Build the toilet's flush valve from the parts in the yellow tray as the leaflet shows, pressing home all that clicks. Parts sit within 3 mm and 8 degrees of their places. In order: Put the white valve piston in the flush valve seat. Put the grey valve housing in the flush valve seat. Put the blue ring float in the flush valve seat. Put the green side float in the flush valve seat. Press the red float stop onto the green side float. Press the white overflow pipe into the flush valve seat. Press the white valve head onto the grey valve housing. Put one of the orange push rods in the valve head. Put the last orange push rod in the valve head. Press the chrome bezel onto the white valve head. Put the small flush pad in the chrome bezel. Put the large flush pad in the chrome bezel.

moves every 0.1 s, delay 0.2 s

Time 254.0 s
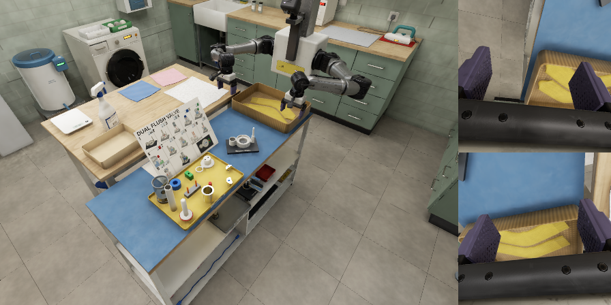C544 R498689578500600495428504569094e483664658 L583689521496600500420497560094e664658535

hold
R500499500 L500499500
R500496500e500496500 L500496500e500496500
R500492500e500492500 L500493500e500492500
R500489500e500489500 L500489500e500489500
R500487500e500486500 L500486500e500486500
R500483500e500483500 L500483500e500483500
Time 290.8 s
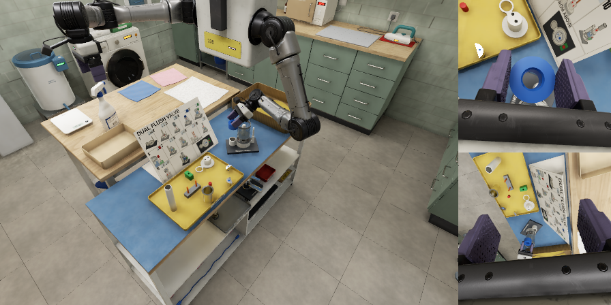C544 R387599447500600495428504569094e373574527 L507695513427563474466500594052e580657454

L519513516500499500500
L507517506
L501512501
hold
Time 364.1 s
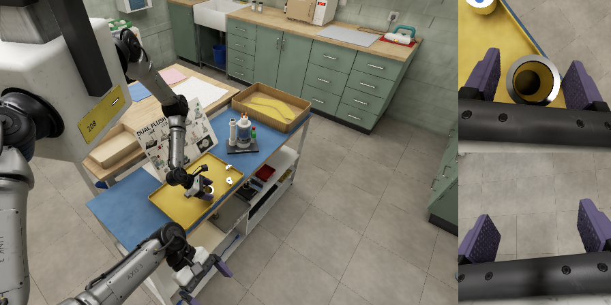C544 R496672301567557453442500418094e424612260 L482734429577563508511500401075e440661494

L500500500500500500460
L500500500500500500460
L500499501500500500490
L501491501500500500490
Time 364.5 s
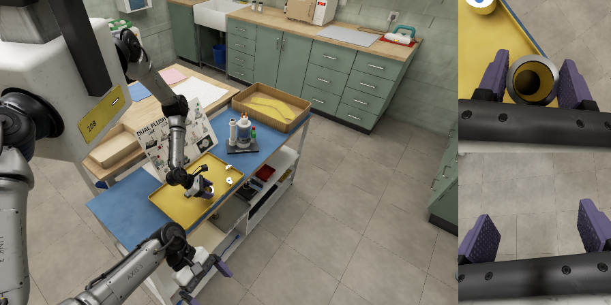C544 R496672301567557453442500418094e424612260 L482734429577563508510500401057e440661494

L502481502500500500490
L505470509500499500500
L508464517500497499500
L513465529500496499500
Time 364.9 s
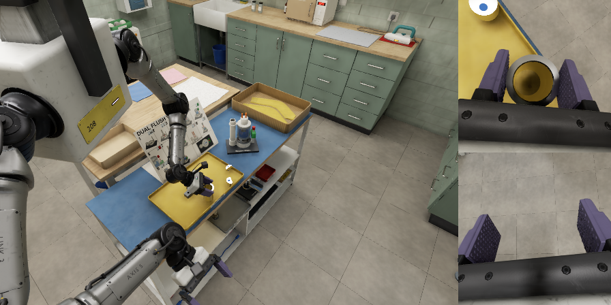C544 R496672301567557453442500418094e424612260 L482728430577563508511500401057e440659496

L518469537501494500500
L520472542501493500500e509473532
L521473543500493500500
L520474544500494500500
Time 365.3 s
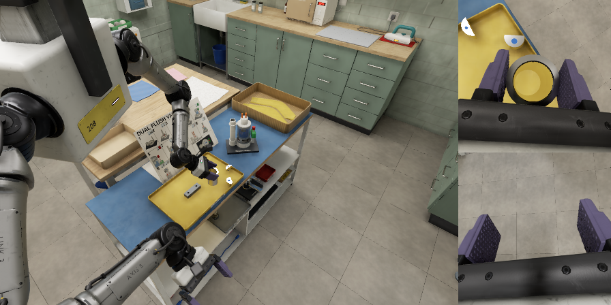C544 R496672301567557453443500418094e424612260 L488714443576563514518500402057e442651508

L520475544500494500500
L520475543500493499500
L520475543500493499500
L520475543500493500500
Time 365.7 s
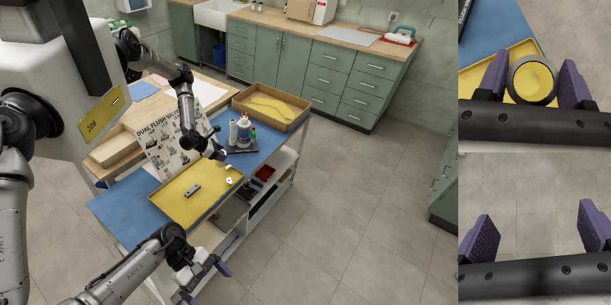C544 R496672301567557453442500418094e424612260 L497702463575563521527500404057e445638522

L520474544500493500500
L520474544500493500500
L520475543500494500500
L520475543501494500500
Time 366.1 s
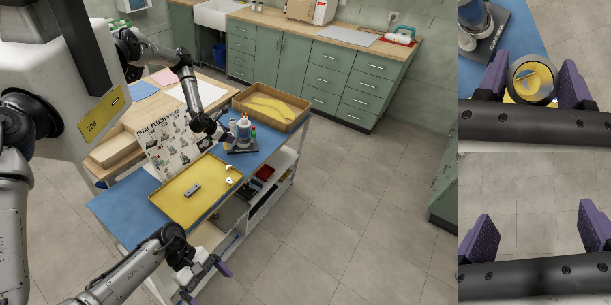C544 R496672301567557453442500418094e424612260 L505691482572563529537500407057e444623533

L520474543501493500500
L520474543500493500500
L519475543500493500500
L519475543500493500500
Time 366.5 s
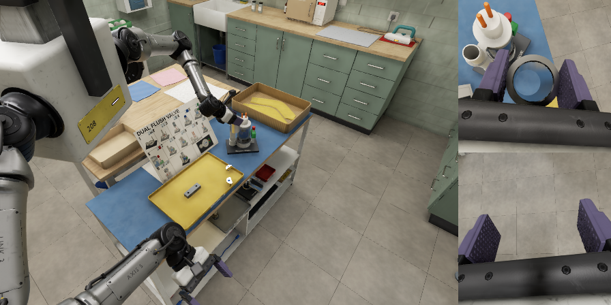C544 R496672301567557453442500418094e424612260 L514680501569563536546500411057e443609540

L520476542500494500500
L519484541500494500500
L516496536500494500500
L509508522
